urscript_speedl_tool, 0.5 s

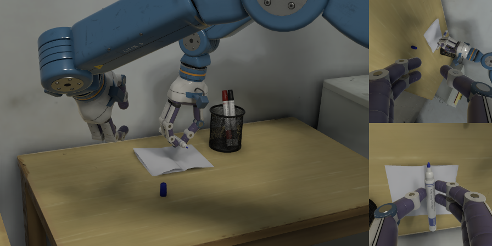R 6 507 1213, -16 99 -2, -88 -15 -46, 10, tips 0 -14 146, 12 13 147, -12 13 147. L -99 349 926, 23 61 76, 16 -79 59, 28, tips 0 23 146, 12 -22 146, -12 -22 146. Camera 1330, 1 36 93, 100 -4 0

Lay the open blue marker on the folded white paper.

speedl(in_tool([-0.022, -0.028, 0.100, 0.05, -0.04, 0.11]), a=5) # right
rq_move(255) # right
set_thumb([0.000, 0.000, 0.000]) # right
set_index([0.000, 0.000, 0.000]) # right
set_middle([0.000, 0.000, 0.000]) # right
speedl(in_tool([0.000, 0.000, 0.000, 0.00, 0.00, 0.00]), a=5) # left
rq_move(198) # left
set_thumb([0.000, 0.000, 0.000]) # left
set_index([0.000, 0.000, 0.000]) # left
set_middle([0.000, 0.000, 0.000]) # left
